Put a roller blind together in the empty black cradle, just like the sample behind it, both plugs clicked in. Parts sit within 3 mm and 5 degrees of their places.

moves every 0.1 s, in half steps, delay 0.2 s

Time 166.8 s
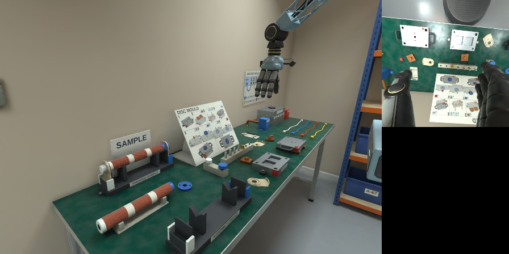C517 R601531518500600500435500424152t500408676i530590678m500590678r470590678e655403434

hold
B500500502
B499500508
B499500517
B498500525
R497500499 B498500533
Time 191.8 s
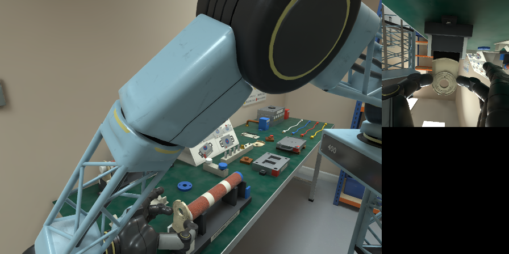C517 R491593361569522569429503570049t500462660i530595676m500534661r470595676e517490309

R500520500
R501518502
R501514502
R500508500
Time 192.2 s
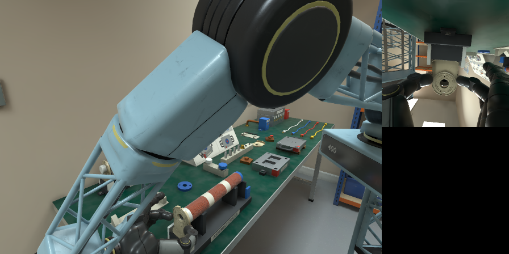C517 R491598361569521569429503570049t500462660i530595676m500534661r470595676e516494309

hold
hold
hold
Rt500503499m500495499
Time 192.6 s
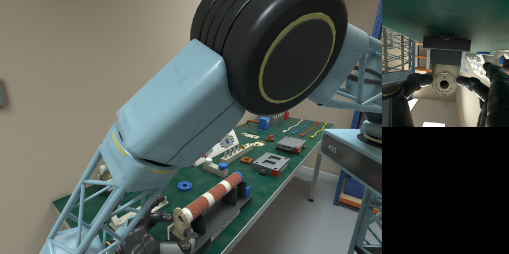C517 R491599361569522569429502570049t500462660i530595676m500534661r470595676e516494309

Rt500499500m500499500
R499500498t500499501m500501501
Rt500499502m500501502
R496498495t500499502i500504498m500502503r500504498
R495498494t500496506i500515492m500505506r500516491
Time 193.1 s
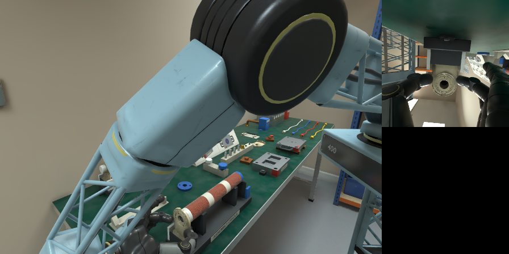C517 R491599361569522569429503570051t500460662i530595676m500535663r470595676e516495309

R491498489i500517491r500517491
R486494484i500516490m500503504r500516490
R477486478t500500501i500514490m500501501r500514490
R470474478497500499500i500512491r500512491
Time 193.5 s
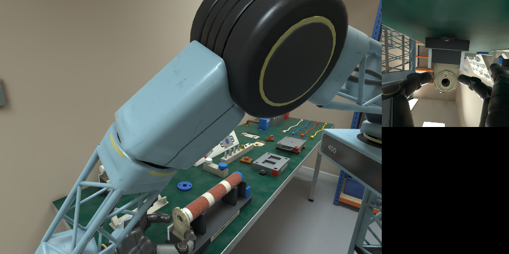C517 R489599359569522569429503570060t500457667i530611667m500540669r470612667e516495309

R470458496493504499500i500509493r500509493
R474448521488506499500m500501500
R480446553484508499500
R485448577479512498500i500501499
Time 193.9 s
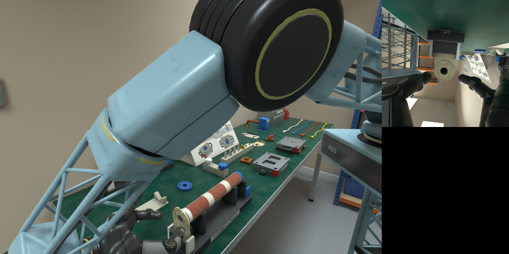C517 R483591358570525567430507571060t500457667i530623658m500540669r470624657e515491312

R490456597475514498500i500501499
R496462605473514499500
R498468606472512502500e489442600
R501470607473512504500
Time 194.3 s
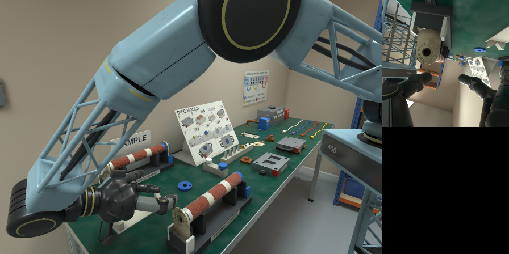C517 R480580380577536553438522575060t500458667i530624657m500540669r470624657e512479329

R504470610473512504500
R510468608474512505500
R514468606473510508500
R516468607474510510500
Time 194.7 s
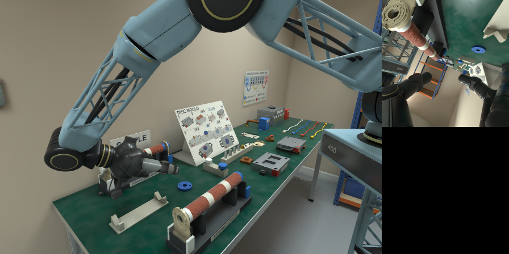C517 R481575400580546539443535575060t500458667i530625657m500540669r470624657e511467351

R519468608476510509500
R522466605478510510500
R525466603479508512500
R530466603480508514500
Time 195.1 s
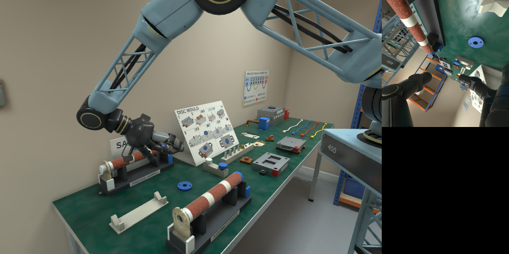C517 R485568423578558523446545571060t500458667i530625657m500540669r470624657e515458371

R532464602480508514500
R535464600481508515500
R537464600483506516500
R541462598485506516500
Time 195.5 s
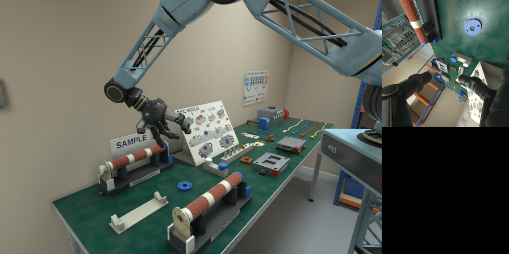C517 R491561445573568509445550567060t500458667i530625657m500540669r470624657e522449388

R544462596485506516500
R546462595486506517500
R550462594489506518500
R553462590490506518500
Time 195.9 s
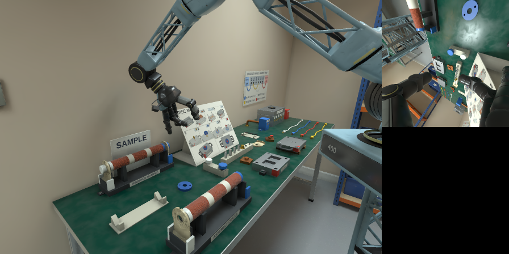C517 R502552468563578496441551563060t500458667i530625657m500540669r470624657e532441403

R556464589492504517500
R559468590492504517500
R562472588493504519500
R564476587496504520500
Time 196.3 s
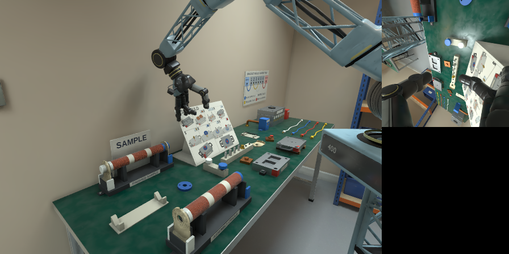C517 R514545488552585489437547562060t500458667i530625657m500540669r470624657e543436415

R568482585498504519500
R571490582498504519500
R574502580499504516500
R576510579501504517500
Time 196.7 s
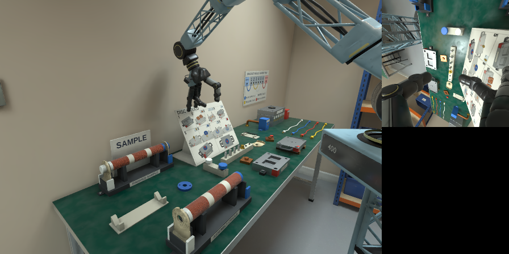C517 R528542506540591485433540562060t500458667i530625657m500541669r470624657e555432426

R578516574503502516500
R582520572503502516500
R580524569505502515500
R581530566507502515500
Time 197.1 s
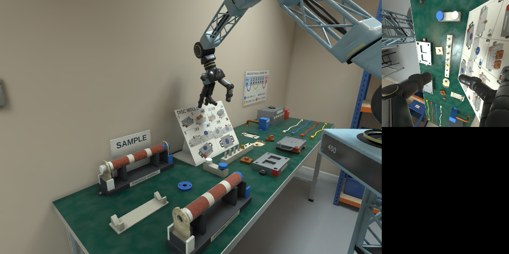C517 R543545521529594485430532564060t500458667i530625657m500541669r470624657e565432436

R583536561507502515500
R584540558506502513500
R582546555508502512500
R581550551508502512500
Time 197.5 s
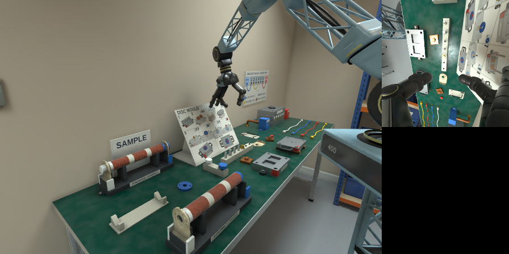C517 R563554537518598488428522566060t500458667i530625657m500541669r470624657e575433444

R583552546509502509500
R582556544509502509500
R579562538509502509500
R576568536510502507500
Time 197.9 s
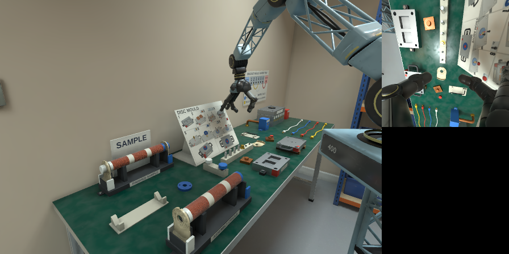C517 R578565546512599492428514568060t500458667i530625657m500541669r470624657e584436453

R567574531509502505500
R557584524509500505500
R550592519506500504500
R546596514506502504500
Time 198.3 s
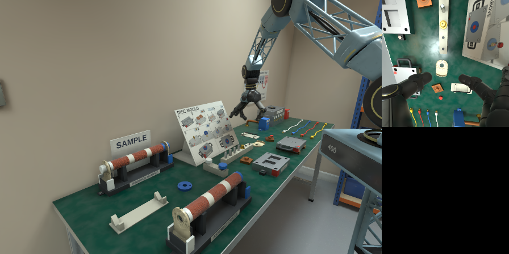C517 R592581553507600498428507569060t500458667i530625657m500541669r470624657e592443462

R540592515
R534584513505500502500
R527566510505500502500
R520546504505500502500
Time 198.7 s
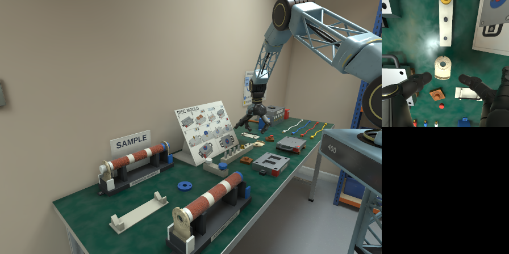C517 R602603557505600501429503570060t500458667i530625657m500541669r470624657e597454471

R512522501
R503508501
hold
hold
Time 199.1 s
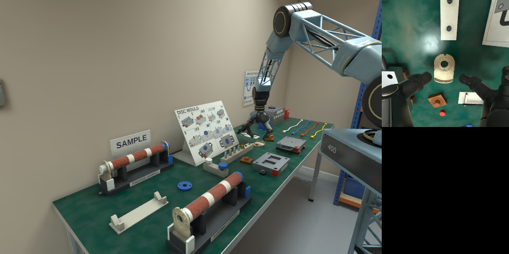C517 R604607558505600503429501570060t500458667i530625657m500541669r470624657e599457474

hold
R502512499
R504526500
R505540502
R505544502500502500500
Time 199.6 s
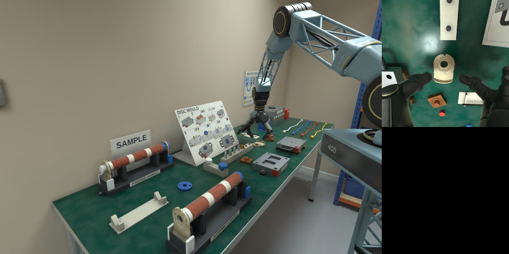C517 R605610558505600503429501570060t500458667i530625657m500541669r470624657e599459475

R503534501
R502518499
R502508499
hold
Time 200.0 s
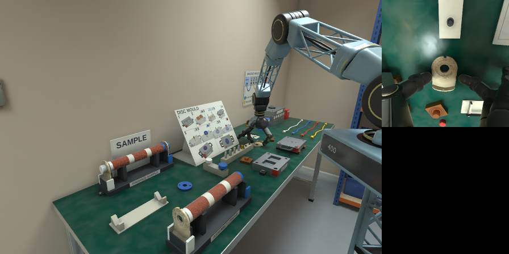C517 R605617558505600502429502571060t500457667i530625657m500540668r470624657e599464477

Rm500500501
hold
R500508500t500502498m500498498
R500514500t500505493m500494493
R500518500m500494493
R499518503t500505495m500495495
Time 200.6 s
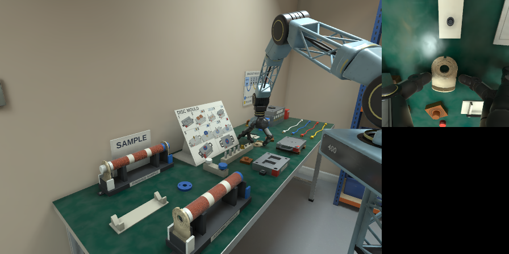C517 R606617558505600502429502571057t500458664i530625657m500538665r470624657e599464477

R499514503t500504497m500496498
R498512501m500496499
R499506498t500503500m500495500
R499498498t500501505i500499501m500498500
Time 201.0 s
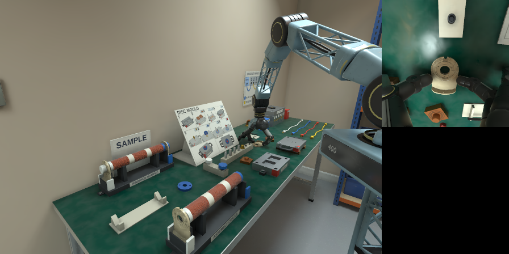C517 R606619559505600502429502571049t500461658i530625657m500533660r470624657e599466478

R499488498t500504504i500495504m500495499r500497502
R499468498t500506502i500493506m500492497r500493506
R500448496t500506499i500492506m500492497r500490508
R497432484496500502500t500508496i500492506m500491497r500492506
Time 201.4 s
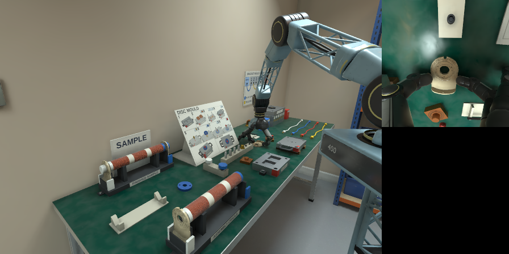C517 R606617558505600502429502571049t500460662i530622659m500532660r470621660e599463477

R494430468491500504500i500492506r500495504
R490438450485500507500i500492505r500498501
R485450430480500509500t500507496i500492505
R480468414475500514500i500492505r500499501
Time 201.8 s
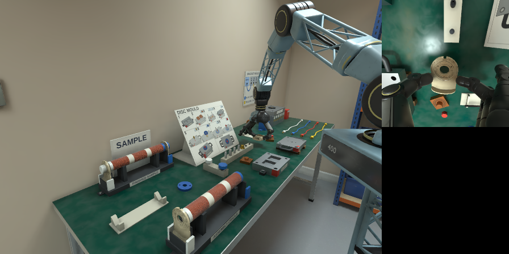C517 R605603553503600499429502571049t500461662i530612667m500533661r470609670e601452471

R476480405474502514500i500492505r500495503
R475486402473502517500i500492504
R471484399473500517500i500492504r500497501
R469480400473500517500i500494503m500491497r500498501
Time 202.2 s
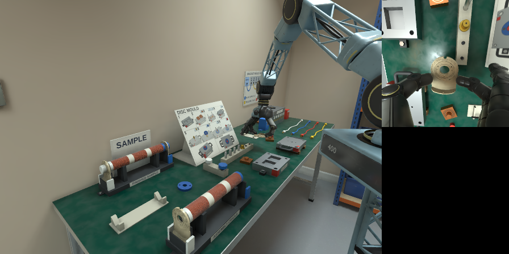C517 R600597534494598483429508570049t500461661i530602673m500533661r470606671e607444467

R468474402473500517500i500496502r500497502
R465472404473502519500r500495503
R465474404473502519500r500497501
R462480403474500521500
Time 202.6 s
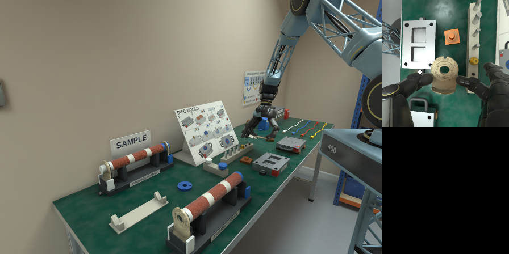C517 R592591510480591463428512568049t500461661i530595676m500533661r470601674e612438463

R460486404474500521500r500499500
R459494402472502521500r500496501
R456502404473502523500
R454508405474502525500
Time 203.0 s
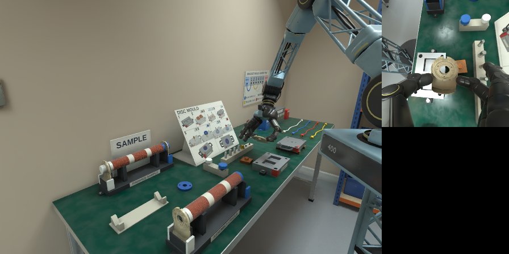C517 R585588491470581450426513566049t500461661i530595676m500533661r470599674e616437462

R454512405474502525500
R454512405472502526500
R452512405473502528500
R451508408474502530500
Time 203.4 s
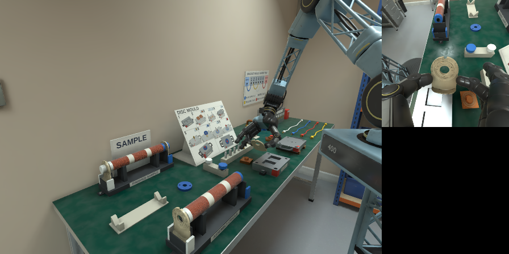C517 R574590468455562435424513564049t500461661i530595676m500533661r470595676e621442467

R452504410474504530500
R454500413477504531500
R456496419477504531500
R459492424475506531500
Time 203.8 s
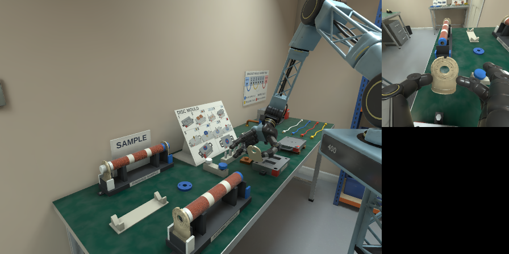C517 R565590450445541427423509563049t500461661i530595676m500533661r470595676e627453474

R458492429477506531500
R461496434481504526500
R462502441485504520500e508566527
R463510449489504514500e497558523
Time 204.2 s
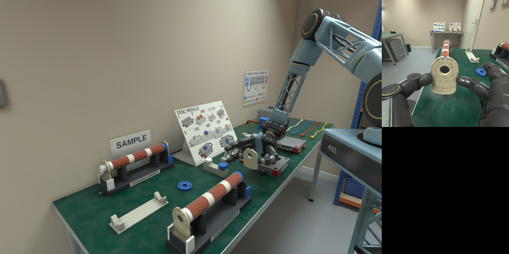C517 R555588434437516424424502564049t500461661i530595676m500533661r470595676e633468482

R467516456494502507500
R472516467
R480514476
R491506489500502500500
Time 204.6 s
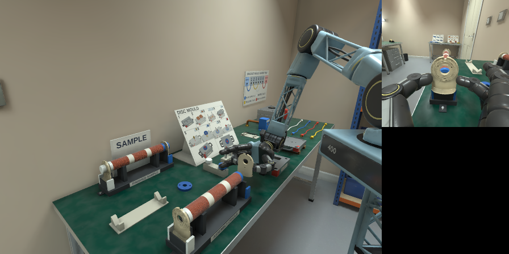C517 R547591423435505425424500565049t500461661i530595676m500533661r470595676e631479486

R498502496
R499500498500500500500
hold
R500500500
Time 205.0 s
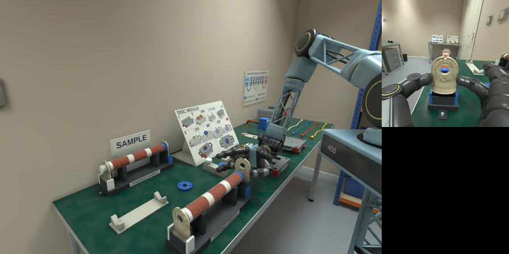C517 R546592421434505425425500566049t500461661i530595676m500533661r470595676e631480486

hold
R499500498
R490506492500498500500
R480510485500494500500
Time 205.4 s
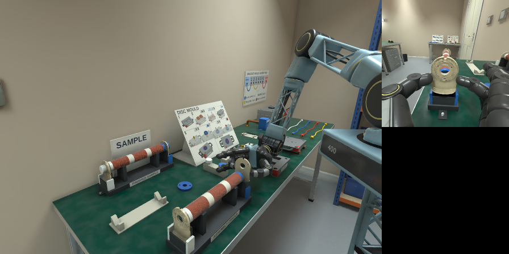C517 R546592421434505425425500566049t500461661i530595676m500533661r470595676e631480486

R483512486
R491514491
R498516496
R498518501
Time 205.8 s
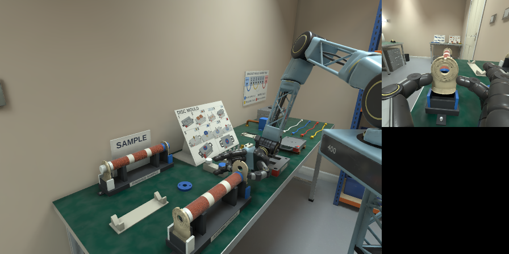C517 R543594419436505423423500564049t500461661i530595676m500533661r470595676e627484487

R500522500
R499522498
R499518498
R500514500
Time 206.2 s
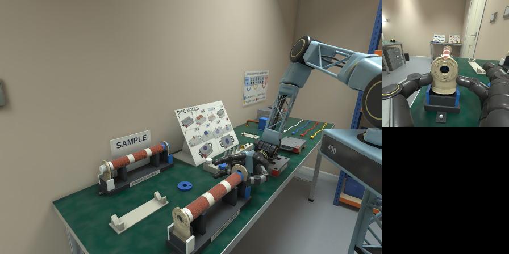C517 R543598418436505423423500564049t500461661i530595676m500533661r470595676e627488489

R500508500
R500504500
hold
hold
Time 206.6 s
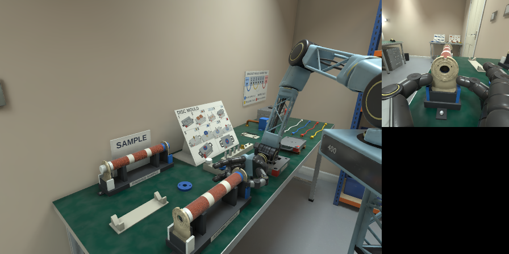C517 R543601418436505423423500564049t500461661i530595676m500533661r470595676e627490489

Rt500506498m500493499r500499501
R500500500t500502499m500498499r500499500
Rt500500501m500501500r500500499
R503498501t500499502r500501500
R504498505t500498502m500501500r500501500
R505500506t500497504i500507497m500504503r500507497
R509498511t500496507i500516491m500507508r500516491
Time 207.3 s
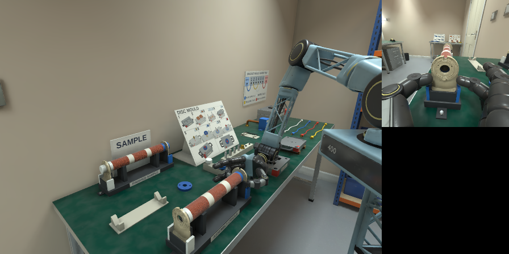C517 R543601419436505423423500564051t500460662i530595676m500534661r470596675e627490489

R516494517t500499504i500517490r500517490
R524484524502500499500t500499502i500516490r500516490
R525476530504500498500t500499500i500513490r500512492
R517464527510498498500t500500499i500511491r500510493
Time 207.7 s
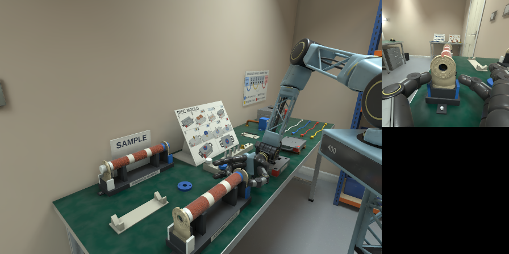C517 R546600422436505423423500564061t500457668i530610668m500541668r470611667e629486488

R505456520516498497500r500507494
R489454509526496495500i500505496
R477454502532496492500
R471458500536494492500r500505496
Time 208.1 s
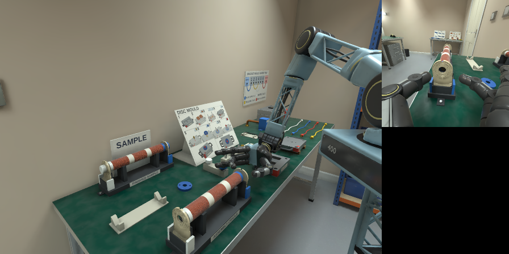C517 R548592427437514424423496563061t500457668i530623658m500541669r470623659e629470482

R474464501536494492500r500505496
R478472504536494492500
R477482506536492492500r500500499
R480492509538492491500
